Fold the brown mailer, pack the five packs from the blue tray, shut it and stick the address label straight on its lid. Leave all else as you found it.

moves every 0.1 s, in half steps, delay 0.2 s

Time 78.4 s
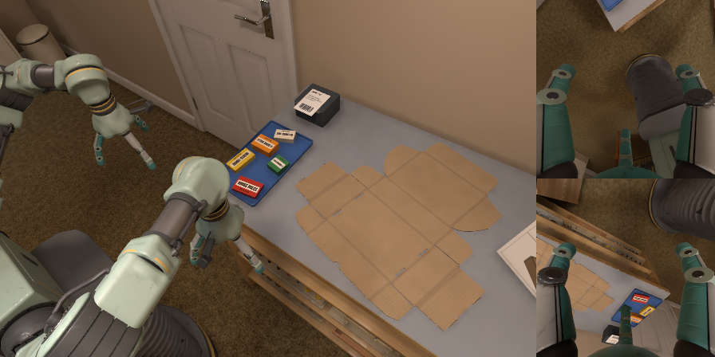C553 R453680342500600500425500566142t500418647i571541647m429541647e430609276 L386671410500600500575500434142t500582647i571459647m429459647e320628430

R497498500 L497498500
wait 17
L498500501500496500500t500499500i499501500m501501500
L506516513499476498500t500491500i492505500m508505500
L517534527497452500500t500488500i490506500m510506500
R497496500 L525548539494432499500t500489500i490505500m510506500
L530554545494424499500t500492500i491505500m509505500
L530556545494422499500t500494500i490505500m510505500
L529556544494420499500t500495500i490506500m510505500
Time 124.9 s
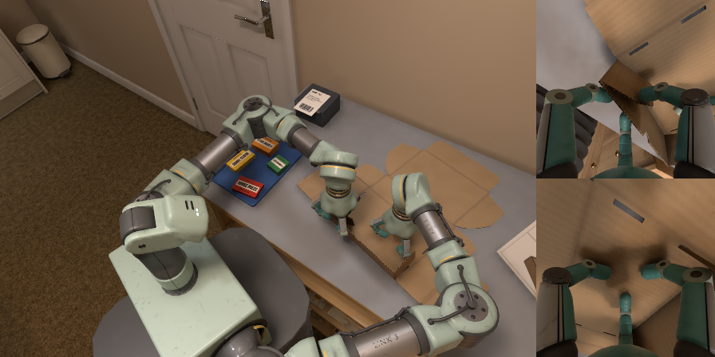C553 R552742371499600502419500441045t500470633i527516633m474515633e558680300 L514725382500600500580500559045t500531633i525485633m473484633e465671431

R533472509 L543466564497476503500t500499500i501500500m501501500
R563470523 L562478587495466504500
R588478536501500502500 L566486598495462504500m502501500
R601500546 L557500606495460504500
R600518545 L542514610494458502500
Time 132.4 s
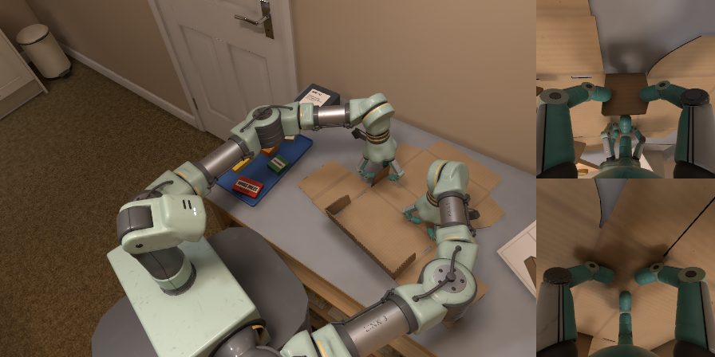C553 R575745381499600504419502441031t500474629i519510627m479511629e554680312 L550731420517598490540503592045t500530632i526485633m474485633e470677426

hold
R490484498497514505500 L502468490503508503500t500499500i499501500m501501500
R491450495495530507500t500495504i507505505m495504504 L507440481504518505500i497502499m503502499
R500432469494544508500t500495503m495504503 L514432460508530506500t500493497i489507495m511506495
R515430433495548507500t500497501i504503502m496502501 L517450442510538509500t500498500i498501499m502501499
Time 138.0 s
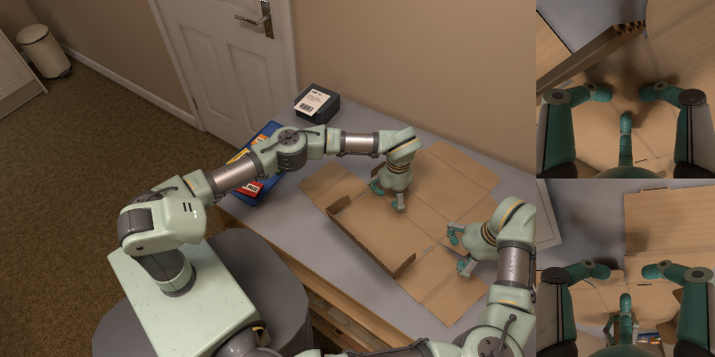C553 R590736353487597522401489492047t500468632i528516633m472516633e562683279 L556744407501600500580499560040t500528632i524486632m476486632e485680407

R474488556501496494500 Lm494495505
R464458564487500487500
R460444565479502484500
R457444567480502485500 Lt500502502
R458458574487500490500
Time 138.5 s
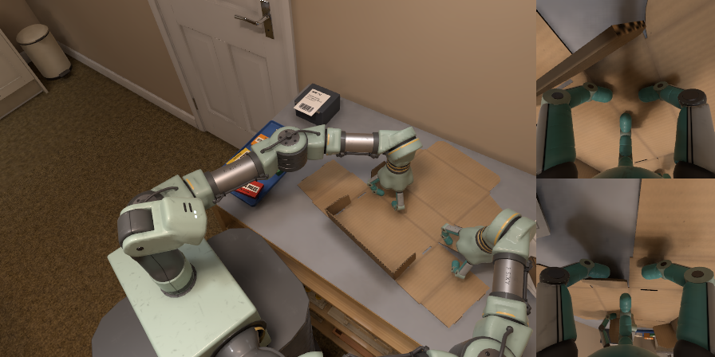C553 R586737361490596526401493488048t500468633i528516633m472516633e561682284 L556744407501600500580499560040t500528632i524486632m476486632e485680407

R464476582496500495500 Li504496505
R470498585504500502500 Lm494495506
R474518584511500507500
R476540575513498510500
R479560562512498508500
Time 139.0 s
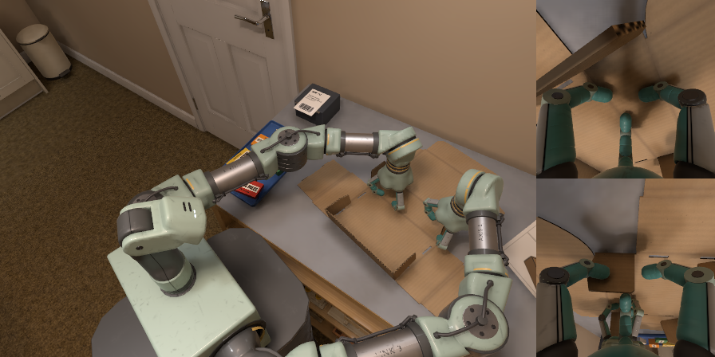C553 R579732376494598520401497489048t500468633i528516633m472516633e559679299 L556744407501600500580499560040t500528632i524486632m476486632e485680407

R483560543 Lm493494506
R489542525 Li504495506
R498506504i499499500 Lt500503502
R508472491 Li505495506
R518452477496500498500
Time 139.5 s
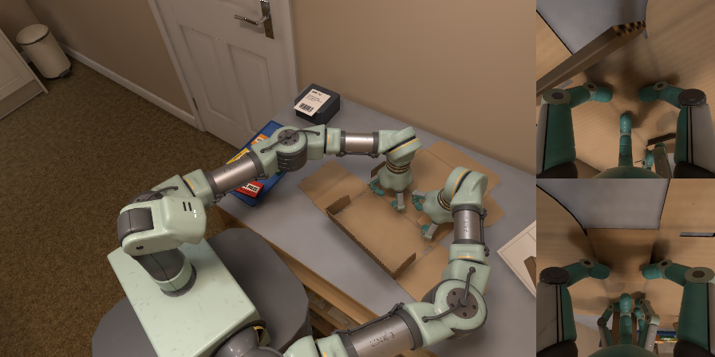C553 R576740386490596526401493488048t500468633i527516631m472516633e556685305 L556744407501600500580499560040t500528632i524486632m476486632e485680407

R529442463491502495500
R536452449487502490500
R542466441487502490500i501500500
R536480449491500492500 Lm492494506
R524490467
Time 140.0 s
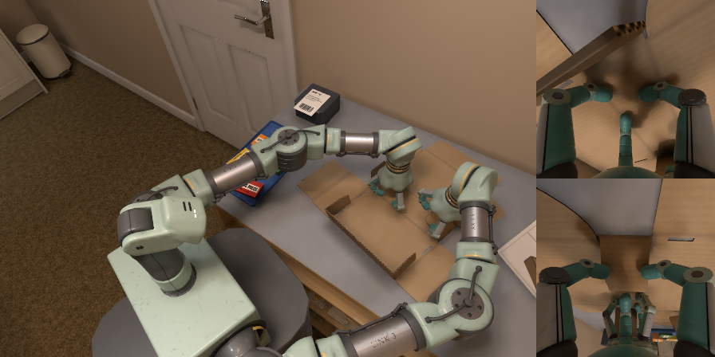C553 R581732379493597521401496489048t500468633i527516633m472516633e558678301 L556744407501600500580499560040t500528632i524486632m476486632e485680407

hold
Li506495506
hold
Lm492493506
R500500500497500500500t500504500i496498500m504498500 L493524495t500508503i510492507m488491507
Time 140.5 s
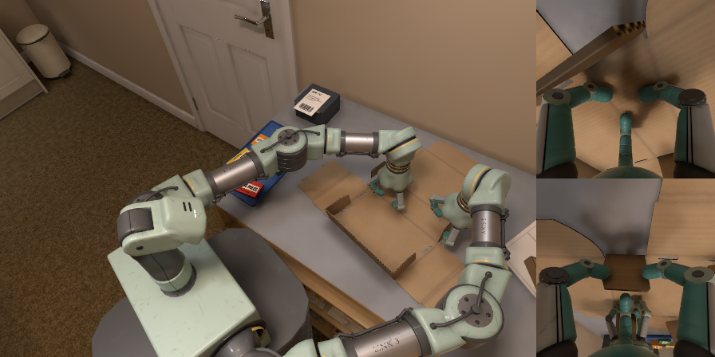C553 R585731374496598519401498489048t500468633i528516633m472516633e559676299 L556744407501600500580499560040t500528632i524486632m476486632e485680407

R501502502495500497500t500505500i495498500 L491494492t500514508i521486515m477484515
R504504502489500493500t500504500m504498500 L484464484500500503500t500527513i531480517m467479516
R505506503485500489500t500503500i495498500m504498500 L466456463t500527510i531480513m468480512
R504506502483500488500t500506500i496497500m504498500 L447466440t500512506i526483505m473484504
R504504502484500487500i496497500m504498500 L433470423501500502500t500501502i512493499m491495499e466490549
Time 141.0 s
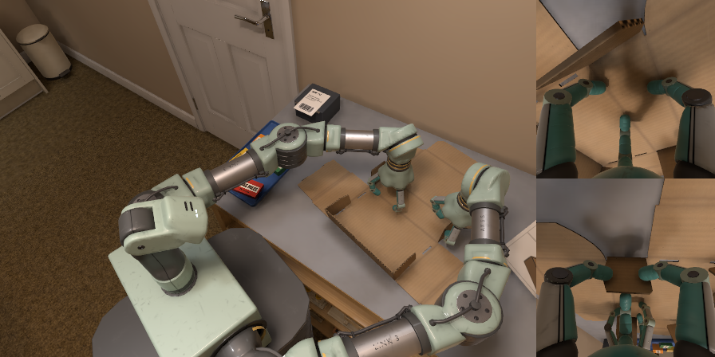C553 R586732374498599514401500489038t500472633i523514633m476514632e558675301 L555739405499600500580501560094t500552644i547472648m451470648e484676409

R503502500484500487500i496497500m504498500 L425470414t500496501i495504499m507505500e474498540
Rt500503500i495498500m504497500e490500532 L423476411500500503500i489508499m513509500e477500529
Rt500503500i495498500m504497500 L430480415t500499500i489508499e488500517
Rt500503500i495498500m504497500 L449490441m506505499
R497498500499500498500t500503500i496497500m504498500 L472492466i497502499
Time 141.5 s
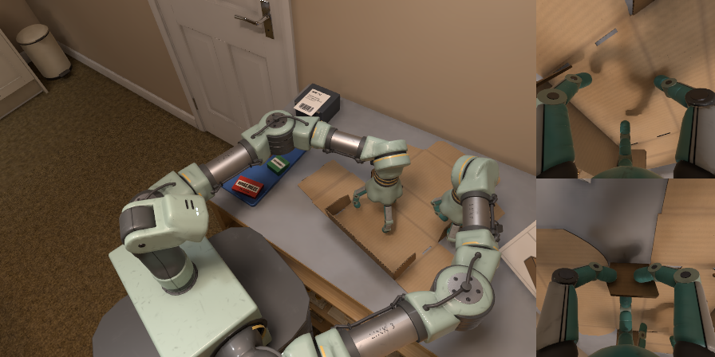C553 R587733374505600505401506488025t500479633i517510633m482510633e556673306 L541735388499600501580501560094t500553647i548471647m452472647e478675418

Rt500504500i496497500m504498500
R497498500t500504500i495497500m504498500
Rt500504500i495497500m504498500
Rt500504500i495497500m504498500 L497502500
Rt500505500i495497500m504498500 L497516500
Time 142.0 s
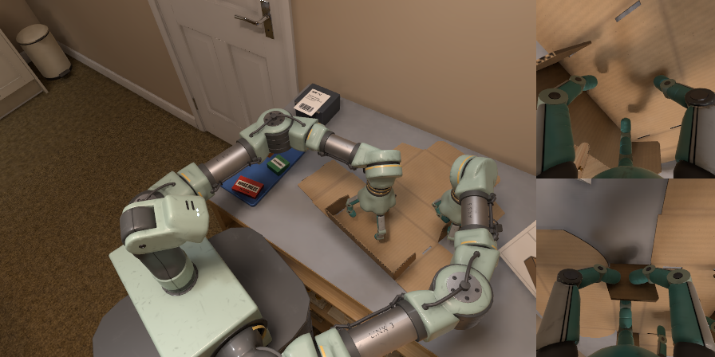C553 R587733374506600504401506488011t500485633i510506633m488507633e556673306 L538734384498600500580502560089t500552647i545474646m455474646e478674418

Rt500505500i495497499m504497500 L497532500
Rt500505500i495498499m501500500 L497540500
Rt500505500 L497542500
Rt500502498i495498497m505497497 L497538500
R496496498t500506494i490495491m512493491 L497536500
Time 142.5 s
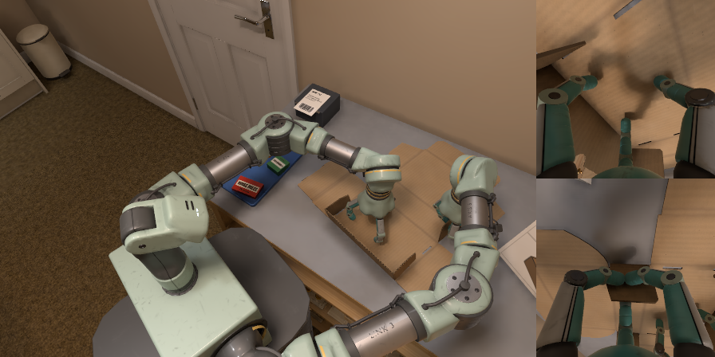C553 R587733374506600504401506488003t500491633i507503634m489506634e556673306 L538740384498600500580501560089t500552647i545474646m455474646e478678418

R486490493t500510491i484492485m517490486 L497536500
R478484487t500511491i483492484m518491485 L497536500
R472480482500502500500t500512491i483492485m518490485 Lm500501502
R465480480501506502500 Lt500501501i500501502
R458482481501516502500
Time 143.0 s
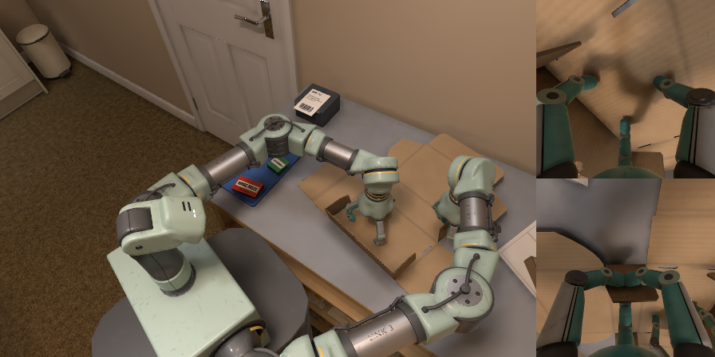C553 R585731372507600504401507489001t500491632i505501632m490505633e557673304 L538740384500600500580500560089t500551646i546473645m455473645e477679419

R450486484504526502500 Lt500502501i499501502
R447492487506536501500 L494536499m499503503
R447500489507542499500 Lt500503501i499502502
R447506492507544499500
R448510494510544499500
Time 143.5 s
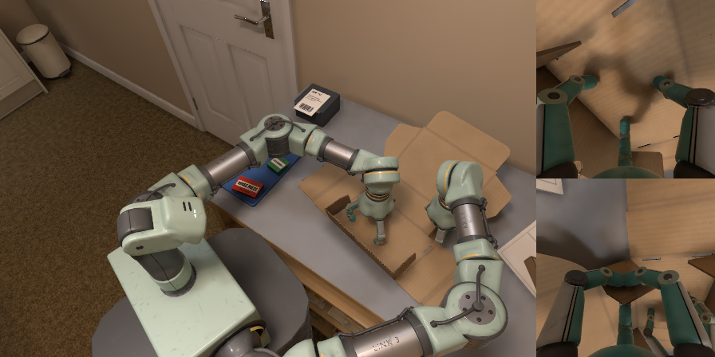C553 R578729369509599506401509507001t500491632i505500632m490505634e559673297 L538740384499600500580501560089t500552646i546473646m455473646e477679418

R451516491510538499500 Lm498503502
R454522489509530498500m518489483
R459526485506520498500t500512492
R462530482506510498500e504538476 Li498501501m497502502
R471528487
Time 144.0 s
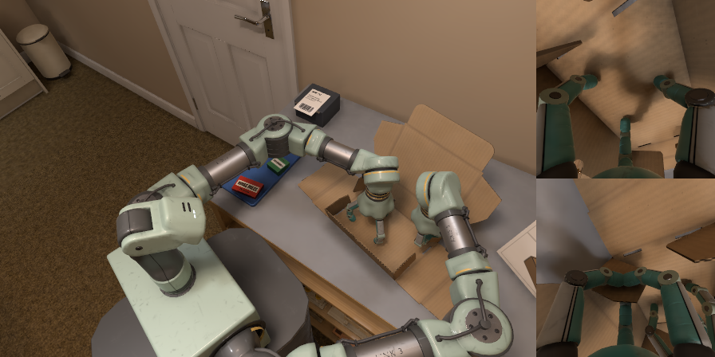C553 R569732367514599509406510532001t500491631i505500632m490505634e560677292 L538740384499600499580501560089t500552647i546474647m456474647e477679418

R484526493 Li498500501
R490524498m518490484
R494526499
R498532501 Lm497502502
R498544501 L497532500
